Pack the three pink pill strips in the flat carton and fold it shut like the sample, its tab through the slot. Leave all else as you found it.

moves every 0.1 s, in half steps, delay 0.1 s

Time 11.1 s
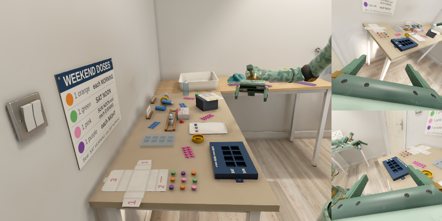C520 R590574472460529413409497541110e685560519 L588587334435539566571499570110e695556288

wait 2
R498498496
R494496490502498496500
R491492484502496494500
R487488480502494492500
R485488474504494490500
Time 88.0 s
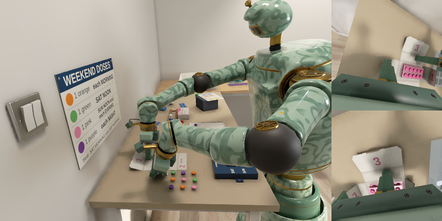C520 R473621438492599488509513599000e535553485 L478614405460586532508468594000e543551331

L504518538
L502514526
hold
hold
hold
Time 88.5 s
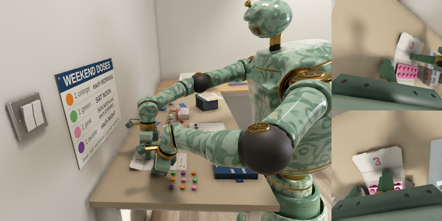C520 R473621438493599488509513599000e535553485 L479617412461584537508463592000e540552334

hold
hold
L496502484486502502500
L494502470470502504500
L496508474462500502500
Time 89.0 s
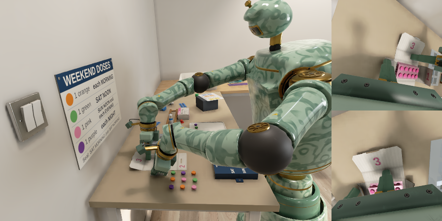C520 R473621438492599488509513599000e535553485 L479617410461585534509466594000e540552334

L498514486462500502500
L498512496462500502500
L498506502464500504500
L498504510478500502500
L500502516
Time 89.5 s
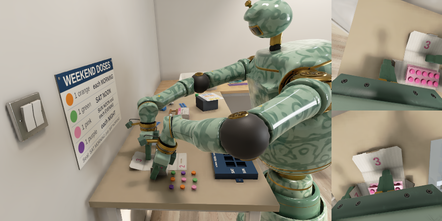C520 R473621438492599488509513599000e535554485 L478619407458591504509500600000e533549343

L500500512508500498500
L498496504518500498500
L498490504528500498500
L498486506534500498500
L500486510536500496500
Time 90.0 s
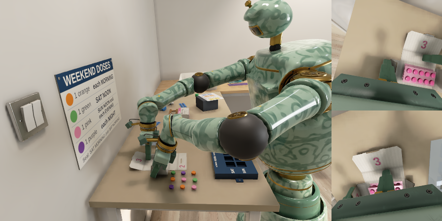C520 R473621438492599488509512599000e535553485 L478618408459590511509492599000e534549341

L500486512538500496500
L500488518538500498500
L500492522538500498500
L500494524536500496500
L500496526532500496500e510510492
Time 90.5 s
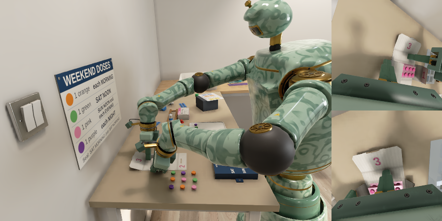C520 R473621438492599488509513599000e535553485 L479614412461582541509459591000e541553333

L502504530522500498500e500510502
L502510526512500500500e496510506
L500504500502500500500
L496496470494500500500
L494494456486500502500
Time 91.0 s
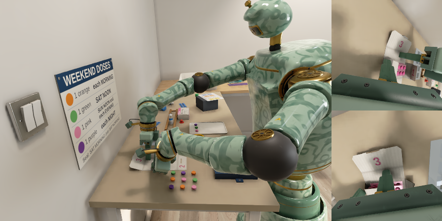C520 R473621438492599488509513599000e535553485 L479614417463575555508444582000e542555332

L494498456482500502500
L496500472486500500500
hold
hold
L500502500
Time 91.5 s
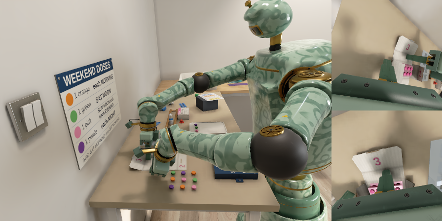C520 R473621438492599488509513599000e535553485 L478613409462580546508453588000e544552330

R500510500 L500498500498500500500
R504488500 L500482500488500500500
R512464498500502502500 L498466502478500500518
R536456496496504500500 L500462512476504494500
R566466494492502498500 L502468522478506486533
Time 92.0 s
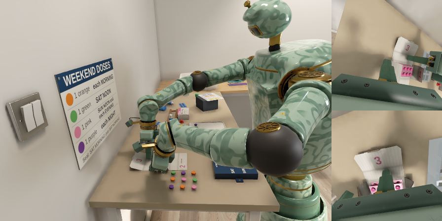C520 R474618438492599488509512599000e534551489 L478610409462584540508460591006e542550331

R584482494488500498500 L500476528480508478500
R592490494486500498500 L500478532482508474524
R584498498480500498500 L502482536484508474500
R568506502474498498500 L504486536486506478524
R546512510470498500500 L504488534488506482500
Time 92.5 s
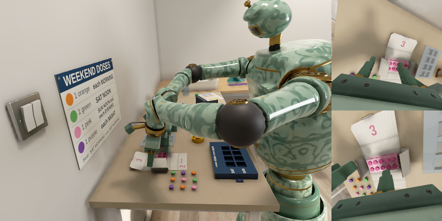C520 R494613436492597477510524597000e531547512 L478603416481595526509476597063e531542345

R526516516466500502500 L502492532490504484522
R516518518464500502500 L502494530492502486500
R510516518468498502500 L502498528494502488500
R506518510478498500500 L502510516502502492500
R504522500490498496500 L502524504512500496500e502518492
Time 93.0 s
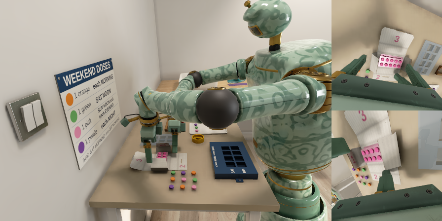C520 R501617440491586449509551585000e537560533 L478601425496598517509483598110e524539359

R502522496498498496500 L502528498514500498500
R500516498502498498500 L502526504512500500500
L504514522
R502510502 L504504538502500500500
L504500550496500500500
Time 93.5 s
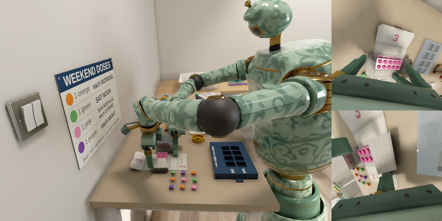C520 R502620440494584446508555583000e538563533 L479607427499597526509474596110e524544357

L504502550488500500500
L502508534476500502500
L502516516468500504500
L500514494472500504500
L498510476482500502494e498486514
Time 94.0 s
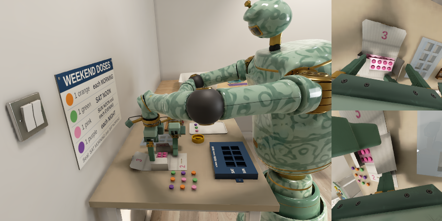C520 R502620440494583445508555583000e538564533 L480609437498599511509490599110e520542372

L498504476
L500502486498500500478
L500504496
L500504498500500500485
R502502502 L500506500
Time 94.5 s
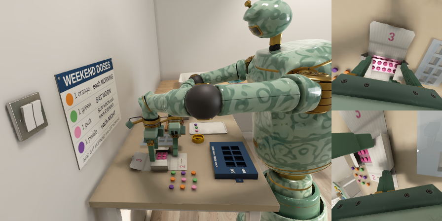C520 R502620440494583445508555583000e538564534 L479611433497600502509498600082e520540373

R506492502502500498500 L500510500
R536488498500498496500 L500512500
R572490492500496494500 L502512500
R572498492 L502510500
R550506494 L502508500
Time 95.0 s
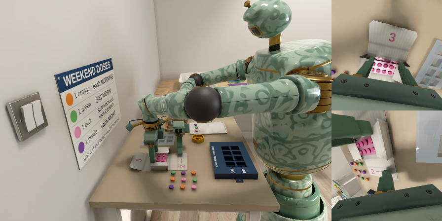C520 R509618439497584445509555583000e539563536 L479614433497600502509498600066e520542373

R526512498 L502508500
R508512500 L502508500
R500510500
hold
hold
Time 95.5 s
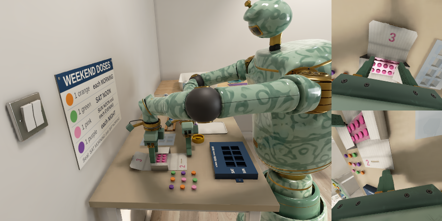C520 R516620439497584445509555583000e540564537 L479614433496600503509498600066e520542373

R496504500 L502510500
R494502502500498498500 L502514500
R490502502
R488502502
R490502502
R490502502502500502500
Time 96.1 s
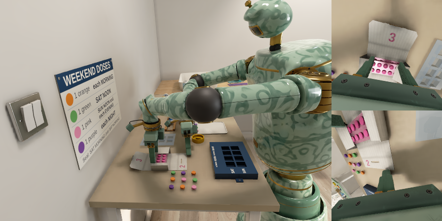C520 R516620439499584445508555583000e540564537 L479614433496600503509498600067e520542373

hold
hold
R492500502
R494496502
R494492500
R494488500
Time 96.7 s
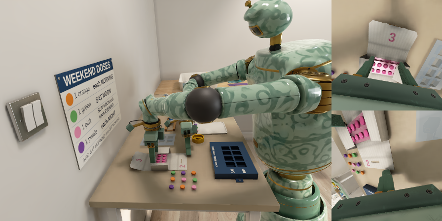C520 R516620439499584446508554584000e540564537 L479614433496600503509498600067e520542373

R492486500
R492486500
R492484500
R490482502
R486484502500502504500
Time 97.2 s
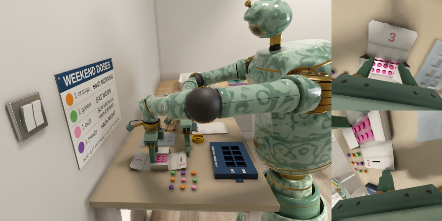C520 R515616439499584446508554584000e539562537 L479614433496600503509498600067e520542373

R482486502
R480486502500504506500
R476490502500506510500
R482504502502508514500
R490514500502510514500
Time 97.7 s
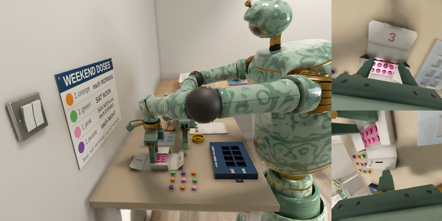C520 R512613439494584446508554583000e539560537 L479614433496600503509498600067e520542373

R486524500500508510500
R476532502
R466536504502500498500
R460540504504498494500
R472512498
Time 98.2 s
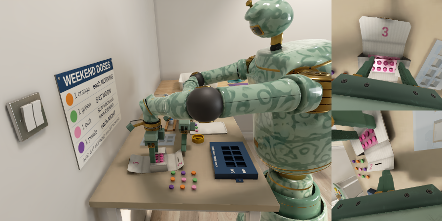C520 R510617440488584447509554583000e539562537 L479614433495600502509498600067e520542373

R482496496
R486486496498502506500
R484480498498504508500e496484502
R482478500500506510500
R478480502502508510500
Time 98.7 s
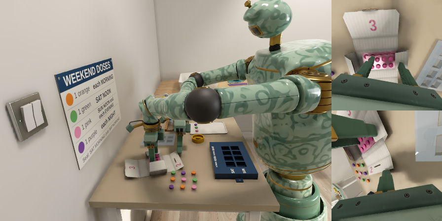C520 R506616440488584446508555583000e538561536 L479615433496600502509498600066e520542373

R474484502502510514500
R474490502502512518500
R472494504502514522500
R470496504502514522500
R472492504502510516500
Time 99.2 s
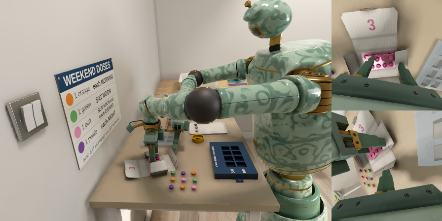C520 R500613440472581449508555583000e538559536 L479615433496600502509498600066e520542373

R478488504502504510500
R486494504502488508500
R494506504502474510500
R498508502500480508500
R500504500500492502500
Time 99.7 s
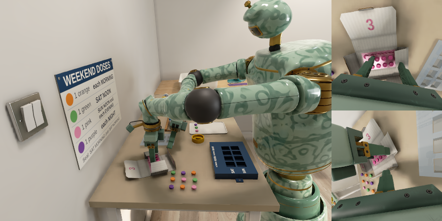C520 R495611441466579448497554584000e538558537 L479615433496600502509498600066e520542373

R500500500
hold
hold
hold
R500496500 L502484500
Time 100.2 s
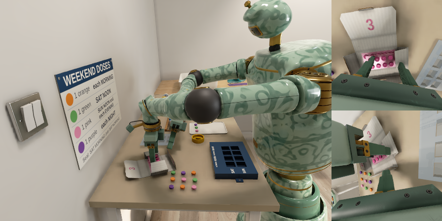C520 R496612441467578447494554584000e538558537 L479615433496600502509498600066e520542373

R500492500 L502462498500500500505
R498488498502496498500 L500446494502496500500
R498488498502490494500 L498446488504492500517
R496492498502482486500 L496462474506484500500
R492494496502476480500 L494480464510474500514e512484460
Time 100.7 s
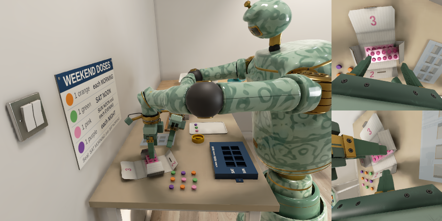C520 R495610441470579447492553584000e538556537 L479605432496600503506497600083e520537371

R488496496504472478500 L492490458512470500500
R490496496504472478500 L494490456512470502513
R492496496502472478500 L494490458510472502500
R492494498502472480500 L494490462510474500500
R496496498500482488500 L496494478506484500500
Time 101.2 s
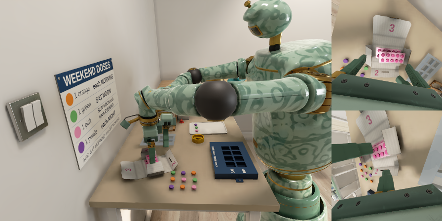C520 R492609440500584445483554583000e535554528 L477601421493599512481487597110e525535358

L500498492
hold
hold
hold
hold
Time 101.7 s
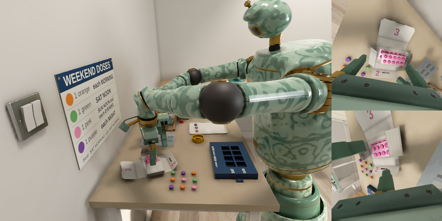C520 R491608440509584446479555581000e534554524 L476601418492599514474484595110e526535355

hold
L502498500
L502496500
hold
L502498500
hold
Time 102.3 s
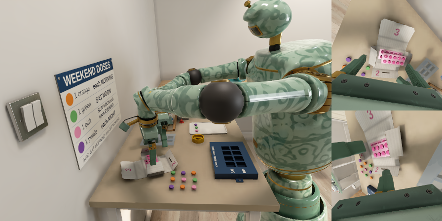C520 R491609440509584446479555581000e534554524 L477600418492599514474484595110e526535355

hold
R492522492 L490504494504500500500
R482542484 L480508490508500502500
R484550486 L484518490510500502500
R492542494 L496522496508500504500
R500530500 L502524504508500504500
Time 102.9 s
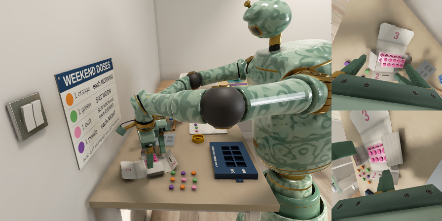C520 R489616437509584446479555581000e533558519 L474603416492598519474480594110e526538353

R502518500 L500522510508500502500
R500508500 L494514522506500500500
L490504538
L488500548496500500500e478492550
R500506500 L488500548492500498500
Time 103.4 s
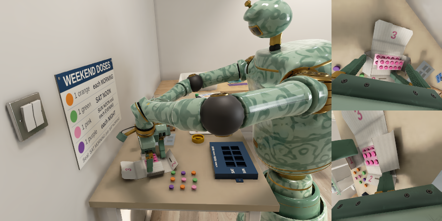C520 R489620437509583446479555581000e534560518 L473607421490597524475474593110e525542355

L492502532486500498500
L496508516482500496500
L498510506480500494500
L500510502480500494500
L502508490482500496500
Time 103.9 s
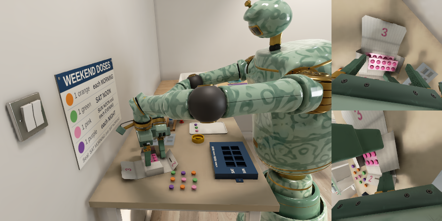C520 R489620437509583445479555581000e534560518 L471609429494599511474488596110e521540370

L506508478486500496494
L506506478492500498500
L504504486496500500481
L502504492
L500504496500500500485
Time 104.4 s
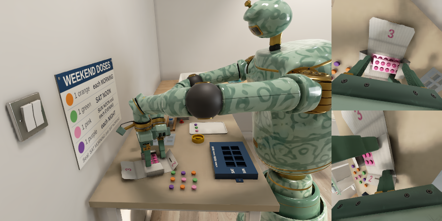C520 R489620437509583445479555581000e534560518 L472610425496600500474499596085e520539372

L500508498
L500510500
L500512500
L500512500
L500512500
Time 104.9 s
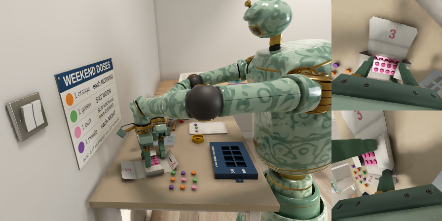C520 R489620437509583445479555581000e534560518 L472613424496600500474499596070e520540372

R500502500 L500510500
R502490500502502502500
R504472500500502504500
R516456504498506508500
R528456508496508514500
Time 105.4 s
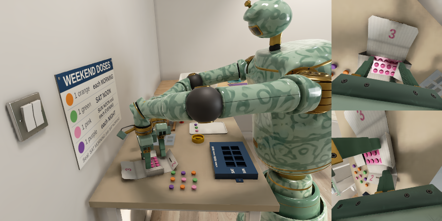C520 R489617437507584446479554581000e534559520 L472614425496600501474498596070e520541372

R542468510496510516500
R552486512496510514500
R548510512496508512500
R538526510498506510500
R520520504498504506500
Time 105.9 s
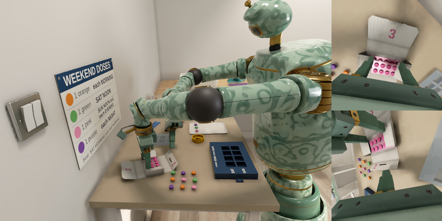C520 R500612440491582443479554581000e537556535 L472614425496600501474498596070e520541372

hold
hold
hold
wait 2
R500500498
hold
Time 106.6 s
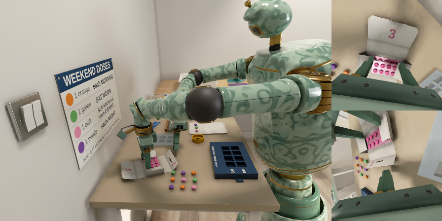C520 R502614441488581443479554581000e538557537 L472614425496600501474498596070e520541372

hold
hold
R488514496500502502500 L502508498
R474526494
R466520492
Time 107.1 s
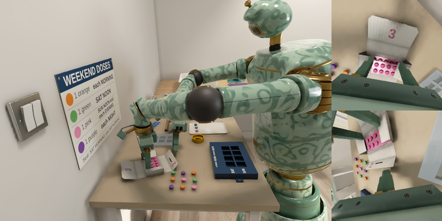C520 R501616440487581443479554581000e538558537 L472614425496600501474498596070e520541372

R466504492
R472486492500500500500
R476472494500498498500
R476470494
R472474492
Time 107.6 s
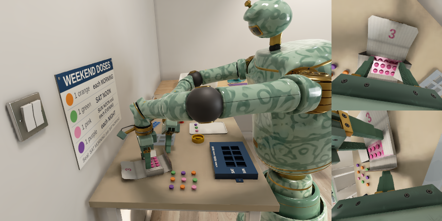C520 R493614438488581443479555581000e536558531 L472614425496600501474498596070e520541372

R470484492500502502500
R468490492500502504500
R470494492500504504500
R474498492498502506500
R480504496496488510500
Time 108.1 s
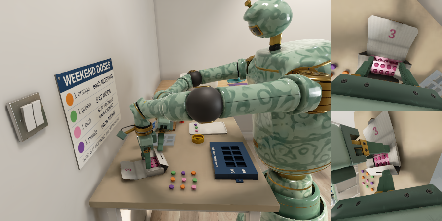C520 R485611436486581443479554581000e535556526 L472614425496600501474498596070e520541372

R488508500496476514500
R494508500498482510500
hold
hold
hold
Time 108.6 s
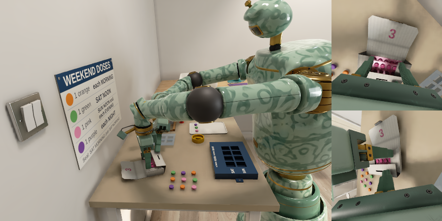C520 R483611436487578439466554577000e535559525 L472614425496600501474498596070e520541372

R508498504502504498500
R520492508504508492500
R536496512504510488500
R546510512506510486500e504486522
R542530512506506486500
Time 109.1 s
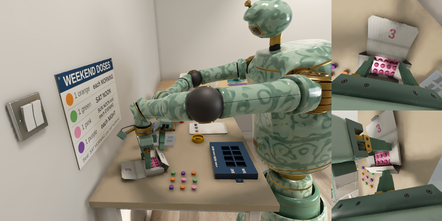C520 R488611437488580441473555580000e535557528 L472614425496600501474498596070e520541372

R526538508504502488500
R504524500502500492500
R484502494
R472488492498502502500 L502508496
R468486492498504506500
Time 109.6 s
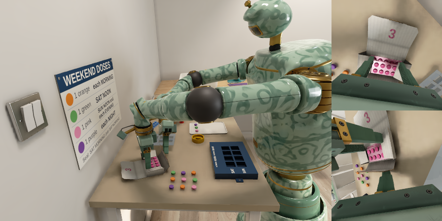C520 R491615438493582443479554581000e535558528 L472614425496600501474498596070e520541372

R470488492498506510500
R474490492498506512500
R484490494498504510500
R492488496498502508500
R490486498496498508500 L502508498
